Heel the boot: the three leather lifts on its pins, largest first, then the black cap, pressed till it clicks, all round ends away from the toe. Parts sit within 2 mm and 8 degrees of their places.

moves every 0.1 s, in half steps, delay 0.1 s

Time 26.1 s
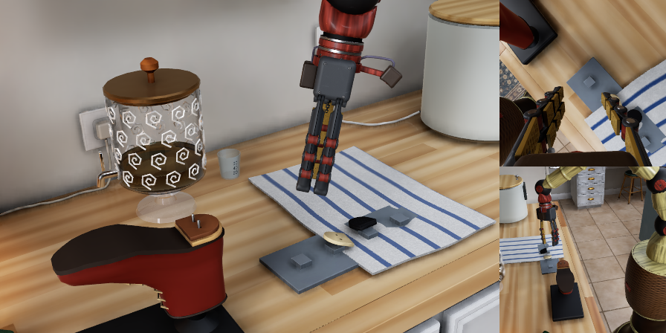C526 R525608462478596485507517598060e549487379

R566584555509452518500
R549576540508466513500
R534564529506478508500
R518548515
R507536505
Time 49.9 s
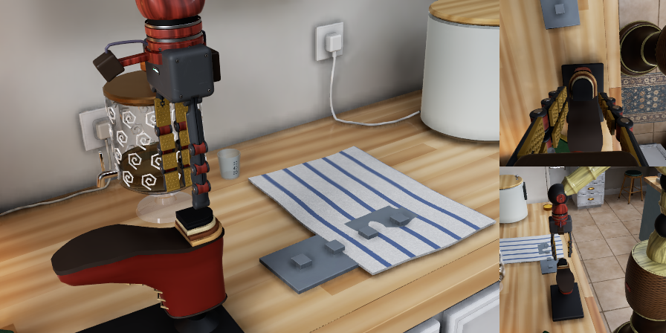C526 R480586423500600500547500412051e534472346

R504414501500502500500
R502436501
R502456501
R503478499
hold
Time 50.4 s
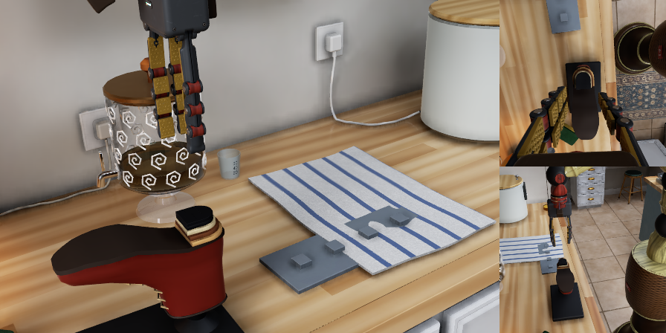C526 R480569423500600500546500411051e538469341

hold
hold
hold
hold
hold
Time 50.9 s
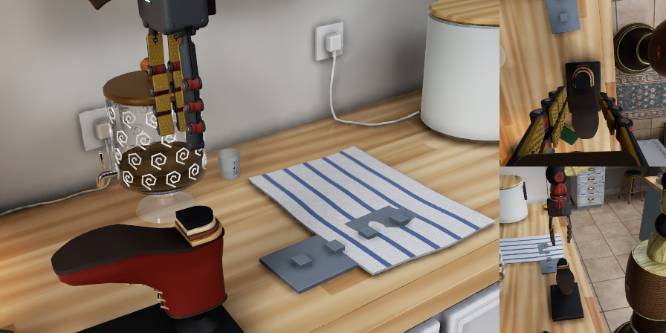C526 R480569423500600500546500411051e538469341

hold
hold
hold
hold
hold
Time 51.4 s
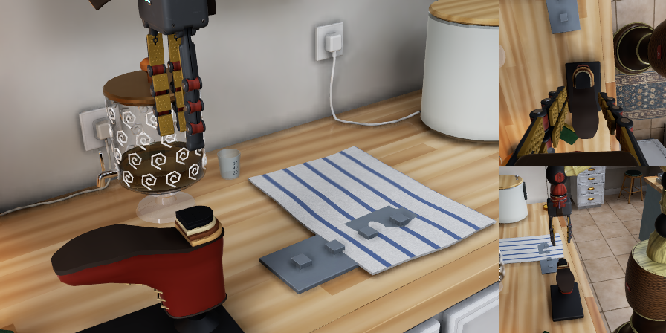C526 R480569423500600500546500411051e538469341

done
